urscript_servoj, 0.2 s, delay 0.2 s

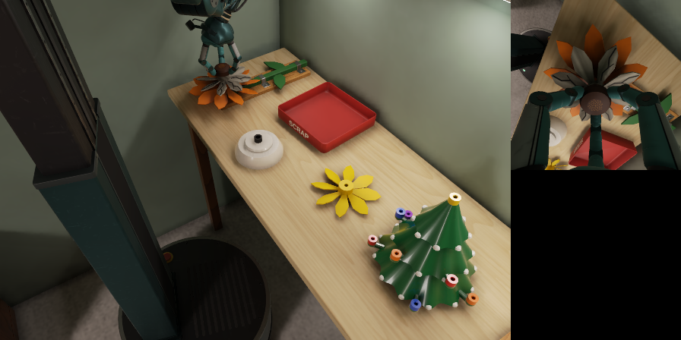R joints -61 35 44 27 -109 42, 243 389 118, -1 0 -100, 94 35 -1, 42, tips 0 -29 151, 24 14 151, -27 15 152. Torso joints 840. Base. Camera 138 -679 805, 11 67 -73, 97 -23 -6
servoj([-1.0596, 0.6043, 0.7706, 0.4647, -1.9109, 0.7373])
rq_move(183)
set_thumb([0.000, -0.029, 0.151])
set_index([0.024, 0.014, 0.151])
set_middle([-0.027, 0.015, 0.152])
set_torso([0.840])
set_base([0.000, 0.000, 0.0000])

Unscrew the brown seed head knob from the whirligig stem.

servoj([-1.0294, 0.5210, 0.9310, 0.5881, -1.8283, 1.0327])
rq_move(179)
set_thumb([0.000, -0.030, 0.152])
set_index([0.025, 0.014, 0.151])
set_middle([-0.028, 0.015, 0.152])
set_base([0.000, 0.000, 0.0002])
